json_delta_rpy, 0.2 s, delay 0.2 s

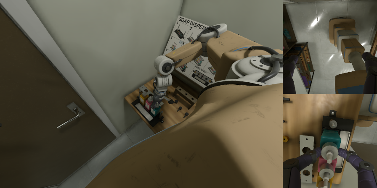R 254 -334 994, 0 0 -100, -9 100 0, 28, tips 0 -23 145, 0 22 146. L 332 230 1363, -18 0 -98, 0 -100 0, 126, tips 0 75 146, 0 -74 147. Base. Head -40 55. Camera 70 -48 1583, 44 -37 -82, -64 -77 0

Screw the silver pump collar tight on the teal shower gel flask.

{"right": {"position": {"x": 0.8, "y": -0.3, "z": 0.6}, "rotation": {"roll": -0.1, "pitch": -0.5, "yaw": -26.0}, "grip": 0.10}, "left": {"position": {"x": 0.2, "y": 0.3, "z": -0.1}}}
